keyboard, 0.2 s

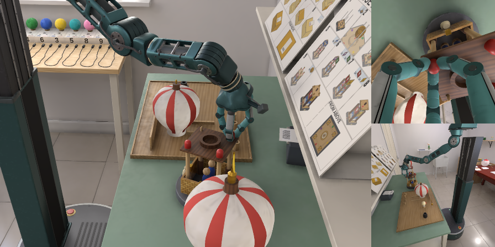R 132 640 938, 0 100 0, -97 0 -24, 11, tips 0 -14 151, 13 7 152, -11 6 152. Base. Camera 838, 0 54 84, 100 -1 0

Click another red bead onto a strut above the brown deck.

> f6 z32 thumb 0 11 -11 index -11 -6 -19 middle 11 -7 -19
